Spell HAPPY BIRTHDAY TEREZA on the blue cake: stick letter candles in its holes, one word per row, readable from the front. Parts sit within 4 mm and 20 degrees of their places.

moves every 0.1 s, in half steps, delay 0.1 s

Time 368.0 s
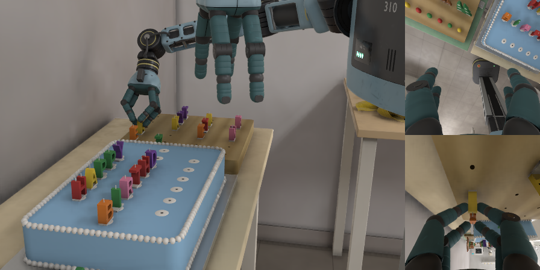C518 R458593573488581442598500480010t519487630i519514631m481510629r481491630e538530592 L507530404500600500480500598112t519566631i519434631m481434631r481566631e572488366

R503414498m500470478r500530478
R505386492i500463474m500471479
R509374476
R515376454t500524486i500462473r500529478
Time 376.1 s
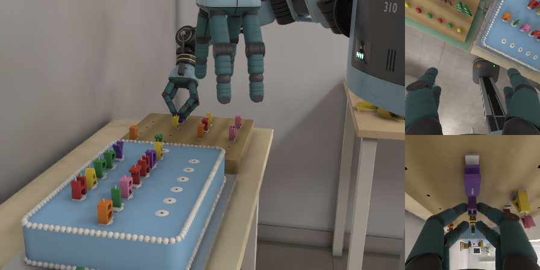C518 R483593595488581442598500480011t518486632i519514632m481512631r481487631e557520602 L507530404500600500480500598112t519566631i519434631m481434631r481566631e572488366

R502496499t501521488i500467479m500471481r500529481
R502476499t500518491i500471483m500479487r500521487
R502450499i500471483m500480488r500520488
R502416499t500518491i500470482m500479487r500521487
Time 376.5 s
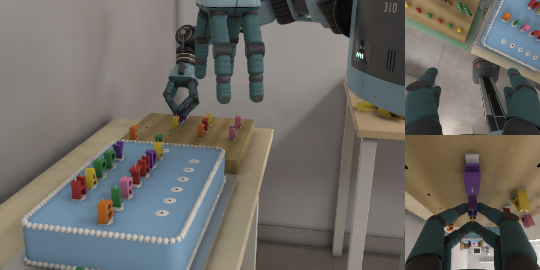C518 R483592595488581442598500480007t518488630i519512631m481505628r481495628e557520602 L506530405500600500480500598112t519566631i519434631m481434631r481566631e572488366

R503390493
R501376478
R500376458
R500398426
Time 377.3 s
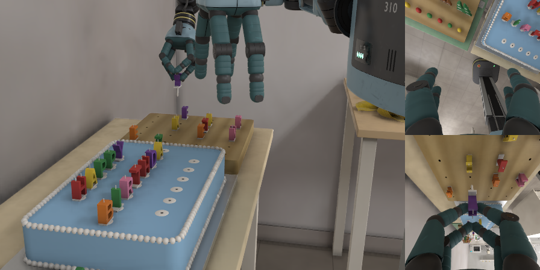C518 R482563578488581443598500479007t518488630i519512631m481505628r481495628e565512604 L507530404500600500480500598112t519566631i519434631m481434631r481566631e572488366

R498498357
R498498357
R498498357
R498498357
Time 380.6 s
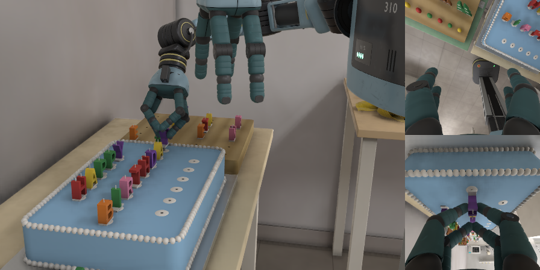C518 R479580507488581442598500480007t518488630i519512631m481505628r481495628e539529593 L507530404500600500480500598112t519566631i519434631m481434631r481566631e572488366

R503514501t500505498i500491496m500494497r500506497
R503502501t500499500i500501500m500501500r500499500
R503498501t500497500i500504500m500503500r500497500
R502494499t500496500i500505500m500505500r500495500
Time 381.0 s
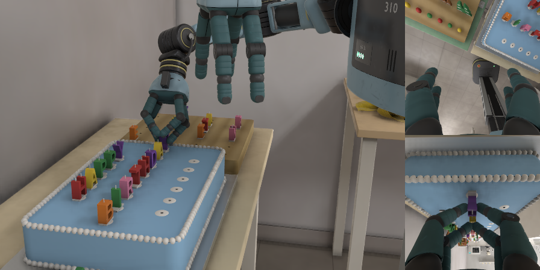C518 R479582507488581442598500480011t518486630i519513631m481506628r481493628e539530593 L507530404500600500480500598112t519566631i519434631m481434631r481566631e572488366

R502474499t500495500i500506500m500508501r500492501
R503450505m500509502r500491502
R513436534m500508502r500493502
R525438569i500501500m500506502r500495502
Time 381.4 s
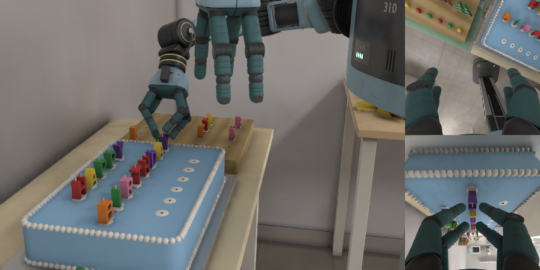C518 R479577507488581442598500480021t518481630i519519631m481514629r481485629e539529593 L506530404500600500480500598112t519566631i519434631m481434631r481566631e572488366

R535458605
R540478625t500500501r500498501
R544496637
R543504639
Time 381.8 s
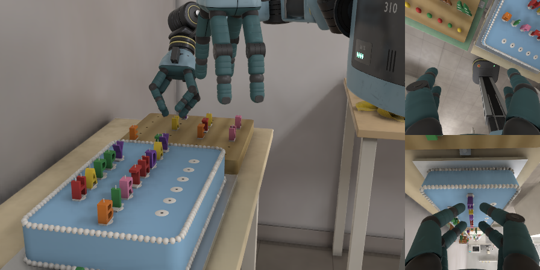C518 R484571523488581442598500479022t518481631i519520631m481518631r481482631e550522600 L507530404500600500480500598112t519566631i519434631m481434631r481566631e572488366

R544510641r500499500
R544510641
R546514640e577460508
R545518638e568470504
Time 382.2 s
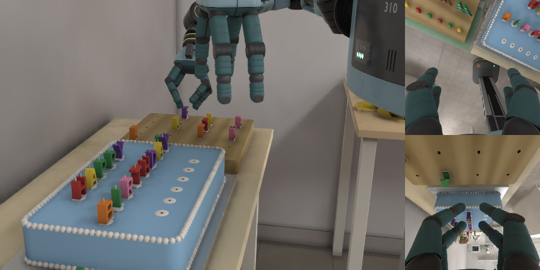C518 R491572546488581442598500479022t518481631i519520631m481519631r481481631e566512604 L507530404500600500480500598112t519566631i519434631m481434631r481566631e572488366

R544530632e552482502
R540540623
R534548603
R527550581
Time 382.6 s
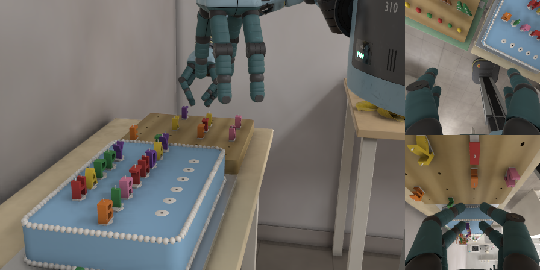C518 R498577567488580442598500479022t518481631i519520631m481519631r481481631e576507604 L507530404500600500480500598112t519566631i519434631m481434631r481566631e572488366

R520546558
R514538538
R508522521
hold
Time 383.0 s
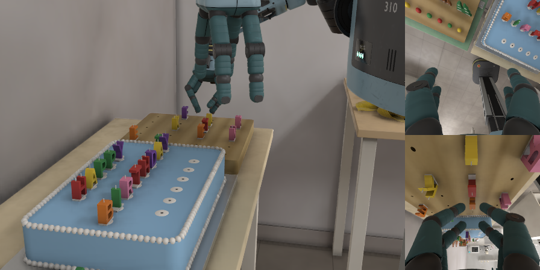C518 R501585577488580442598500480022t518481631i519520631m481519631r481481631e577507604 L507530404500600500480500598112t519566631i519434631m481434631r481566631e572488366

R504502502
hold
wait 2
R502514499
R499528498
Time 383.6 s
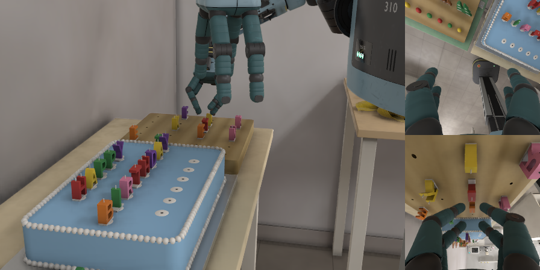C518 R501586578488581442598500480022t518481631i519520631m481519631r481481631e577508604 L507530404500600500480500598112t519566631i519434631m481434631r481566631e572488366

R499538498
R500538500t500506500i500495500m500496500r500505500
R502528499
R503516498t500506499i500495500m500496500
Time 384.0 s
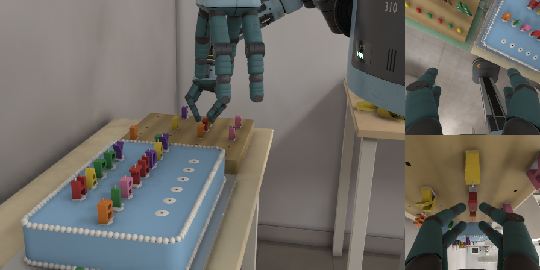C518 R501592578488581442598500480018t518483632i519518631m481517631r481483631e574509605 L507530404500600500480500598112t519566631i519434631m481434631r481566631e572488366

Rt500505499i500495500m500496500r500505500
Rt500503500i500495500m500496500r500505500
Rt500506498i500491497m500492497r500508497
R502496499t500516492i500476487m500478488r500522488
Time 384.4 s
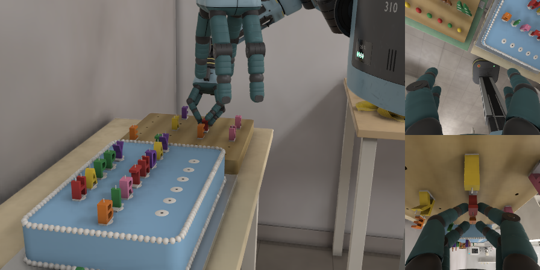C518 R501593577488581442598500480011t518487631i519514632m481513631r481488631e573510605 L507530404500600500480500598112t519566631i519434631m481434631r481566631e572488366

R502476499t500524486i500465477m500469479r500531479
R502446499t500520489i500470482m500478486r500522486
R503410498t500518491i500472484m500481489r500519489
R502384492t500517491m500482489r500518489e540478497
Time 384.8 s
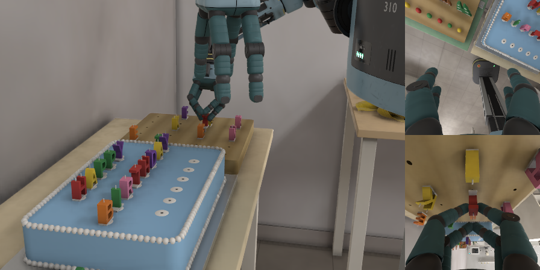C518 R501589578488581442598500479007t518489630i519513631m481505627r481495627e575509605 L506530405500600500480500598112t519566631i519434631m481434631r481566631e572488366

R500372472
R496374446
R493402414
R489432383i500471483m500481488r500519488
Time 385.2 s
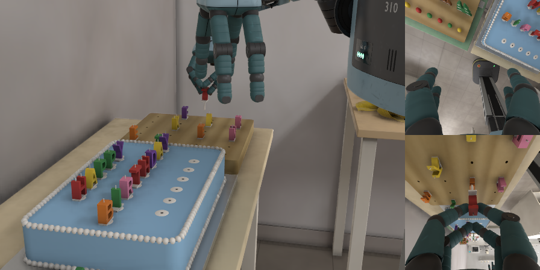C518 R500569573488581443598500479007t518489630i519513631m481505627r481495627e581505604 L507530404500600500480500598112t519566631i519434631m481434631r481566631e572488366

R488464363
R487482354
R488492351
R487496349
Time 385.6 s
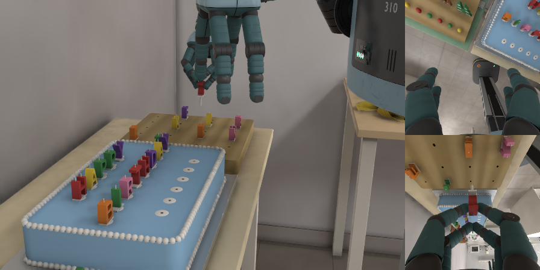C518 R497563552488581443598500480007t518489630i519513631m481505627r481495627e578505604 L507530404500600500480500598112t519566631i519434631m481434631r481566631e572488366

R485498350
R485498350
R487498349
R486498348t500518491i500470482m500480488r500520488
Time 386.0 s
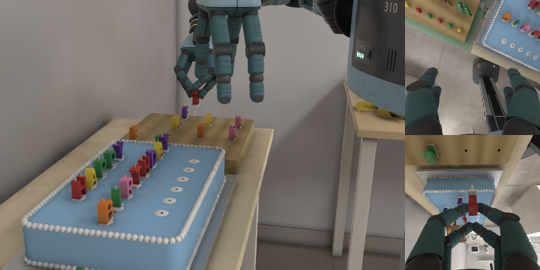C518 R495563528489581443598500480007t518489630i519513631m481505627r481495627e565511604 L507530404500600500480500598112t519566631i519434631m481434631r481566631e572488366

R486498348e378582452
R486498348
R486498348
R486498348
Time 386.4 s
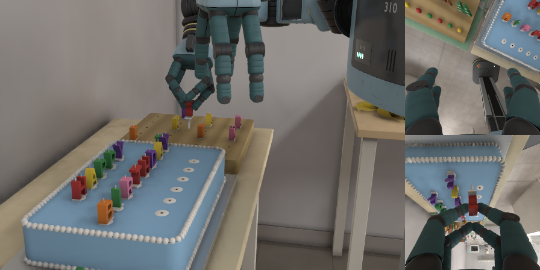C518 R491563504489581443598499480007t518489630i519513631m481505627r481495627e546524598 L507530404500600500480500598112t519566631i519434631m481434631r481566631e572488366

R487498349
R487498349
R487498349
R489498348e418518370
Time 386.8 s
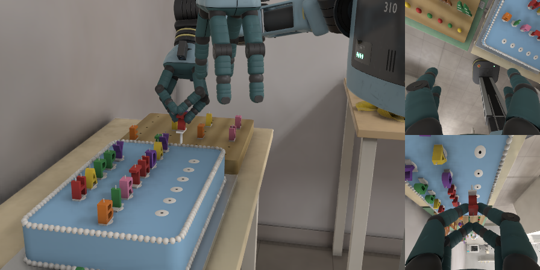C518 R488563480489581443598499480007t518489630i519513631m481505627r481495627e528533582 L507530404500600500480500598112t519566631i519434631m481434631r481566631e572488366

R489500348
R487500349
R487502354
R488508363
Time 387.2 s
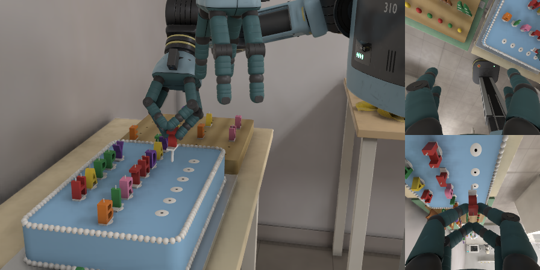C518 R485563455489581443598499480007t518489630i519513631m481505627r481495627e515536561 L507530404500600500480500598112t519566631i519434631m481434631r481566631e572488366

R491520384
R494530408
R497538441
R498538469
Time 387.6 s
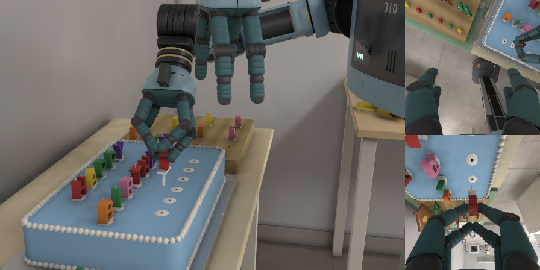C518 R483566437489581443598499480007t518489630i519513631m481505627r481495627e511536542 L507530404500600500480500598112t519566631i519434631m481434631r481566631e572488366

R500528488
hold
hold
hold
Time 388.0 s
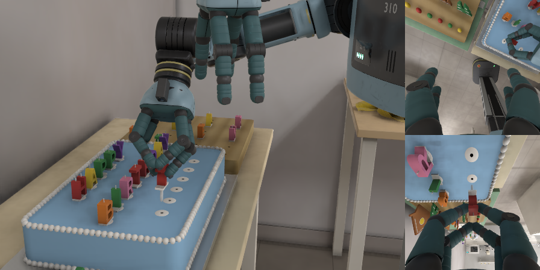C518 R483570434488581442598500480007t518489630i519513631m481505627r481495627e511538538 L507530404500600500480500598112t519566631i519434631m481434631r481566631e572488366

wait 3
R503500505
hold
Rt501517492r500519488
R500498504
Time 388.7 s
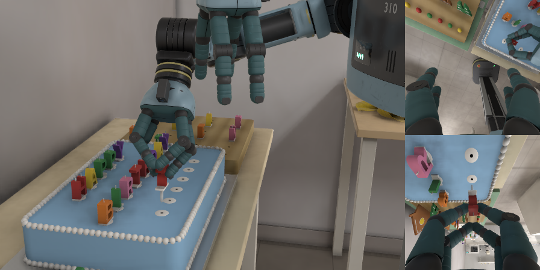C518 R483570434488581442598500480007t518489630i519513631m481505627r481495627e511538539 L507530404500600500480500598112t519566631i519434631m481434631r481566631e572488366

hold
hold
hold
R502512503
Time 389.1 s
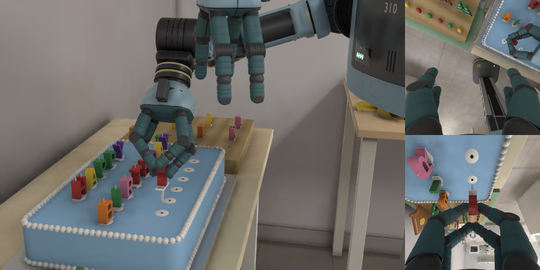C518 R483570434488581442598500480007t519489630i519513631m481505627r481495627e511538539 L507530404500600500480500598112t519566631i519434631m481434631r481566631e572488366

R501526502
R501530497
R500526493
R501520495
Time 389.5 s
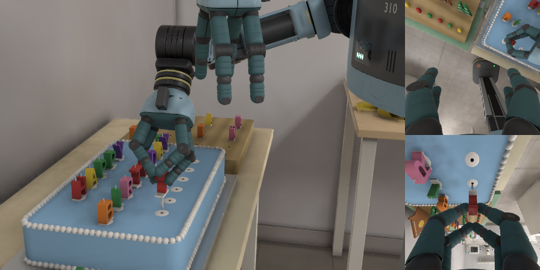C518 R483574434488581442598500480007t519489630i519513631m481505627r481495627e512539539 L507530404500600500480500598112t519566631i519434631m481434631r481566631e572488366

R503516501
R503510505
hold
R502502503
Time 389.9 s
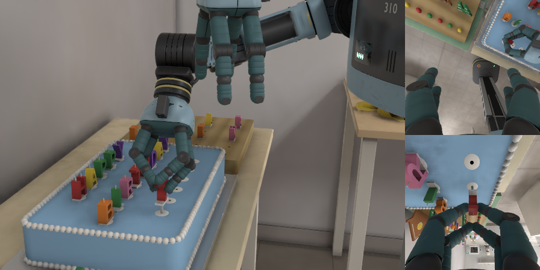C518 R483577434488581442598500480007t519489630i519513631m481505627r481495627e512541538 L507530404500600500480500598112t519566631i519434631m481434631r481566631e572488366

hold
hold
R501514502
R501528502
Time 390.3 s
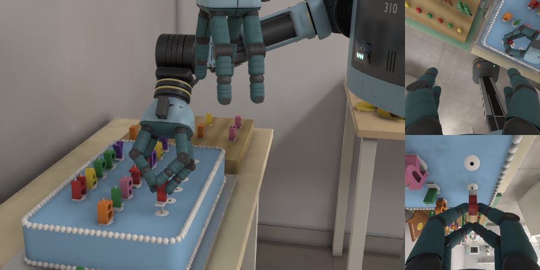C518 R483577434488581442598500480007t519489630i519513631m481505627r481495627e512541538 L507530404500600500480500598112t519566631i519434631m481434631r481566631e572488366

R501534502
R501530502t500513494i500477487m500485492r500515492
R502516503t500504499i500492497m500495498r500505498
R504502502t500499500i500501500m500501500r500499500
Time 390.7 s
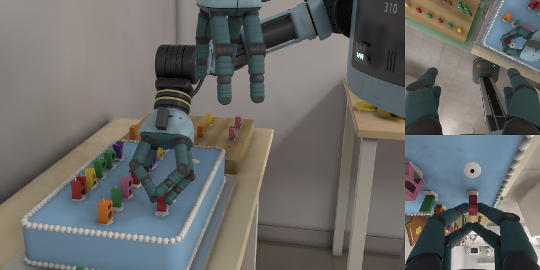C518 R483582434488581442598500480008t519489630i519513631m481506627r481495628e513543538 L507530404500600500480500598112t519566631i519434631m481434631r481566631e572488366

Rt500497500i500503500m500503500r500497500
R503496501t500495500i500505500m500505500r500495500
R501476502t500495500i500506500m500507501r500492501
R500452507t500495500i500504500m500508502r500491502
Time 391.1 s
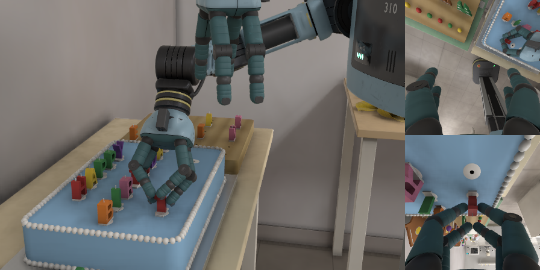C518 R483582434488581442598500480016t519484631i519517631m481509628r481491628e513543538 L507530404500600500480500598112t519566631i519434631m481434631r481566631e572488366

R494436534t500498500i500502500m500507502r500492502
R486436566m500506502
R479452601r500496501
R474472625r500498501
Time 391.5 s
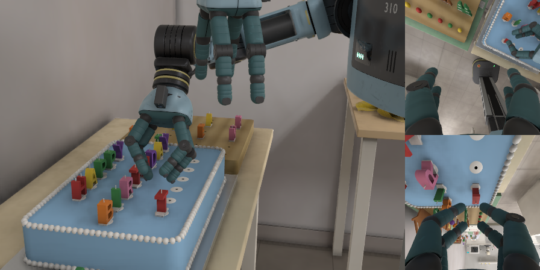C518 R482572439488581442598500479022t519481631i519519631m481517630r481483630e512540542 L507530404500600500480500598112t519566631i519434631m481434631r481566631e572488366

R471490636
R470500641
R470504641
R470506641
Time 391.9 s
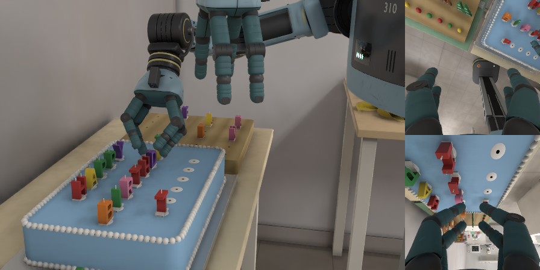C518 R477570461488581442598500479022t519481631i519519631m481518631r481481631e515539559 L507530404500600500480500598112t519566631i519434631m481434631r481566631e572488366

R467506641
R468506642e548480585
R470506641e550474580
R470504641e548474569
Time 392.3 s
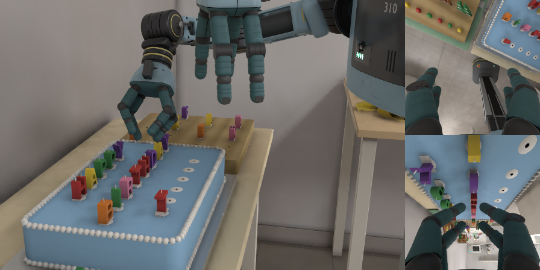C518 R472571483488581442598500480022t519481631i519519631m481519631r481481631e523537575 L507530404500600500480500598112t519566631i519434631m481434631r481566631e572488366

R471504638
R469504639
R470504637
R471506638
